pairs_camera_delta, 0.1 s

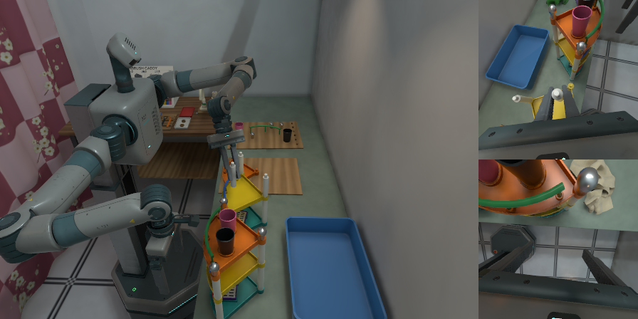R -194 313 899, 2 81 58, -14 58 -80, 128. L -19 62 1152, 21 97 10, -93 23 -28, 21. Base. Camera 1031, -2 -81 -59

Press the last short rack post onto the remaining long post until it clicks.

R: rotation rx=+0.0 ry=+0.0 rz=-0.1 | L: position x=-26 y=+52 z=-35 rotation rx=-0.3 ry=+2.9 rz=+2.0 grip=-21 | base forward=+0 left=+0 turn_left=+0.0
